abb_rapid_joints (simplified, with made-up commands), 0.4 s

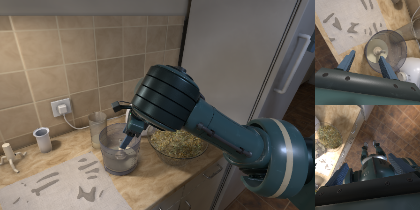R joints 163 2 -112 63 -17 111 -120, 288 13 1493, 0 0 -100, 0 -100 0, 110. L joints 32 133 -57 122 -91 59 -75, 219 596 1124, 2 39 -92, 99 12 8, 65. Torso joints 505. Camera -306 465 1596, 86 4 -52, 10 -99 9
T_ROB_R: MoveAbsJ [163.1,1.9,-112.2,63.0,-17.5,111.1,-119.5], v10, fine, tool0;
T_ROB_R: g_MoveTo 110.0;
T_ROB_L: MoveAbsJ [32.5,133.1,-56.5,122.0,-91.3,59.4,-74.9], v10, fine, tool0;
T_ROB_L: g_MoveTo 65.4;
Set_torso [504.9];

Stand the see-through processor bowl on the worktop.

T_ROB_R: MoveAbsJ [163.1,1.9,-112.1,63.1,-17.5,111.1,-119.5], v10, fine, tool0;
T_ROB_L: MoveAbsJ [32.8,133.8,-55.7,122.1,-90.1,60.3,-75.7], v20, fine, tool0;
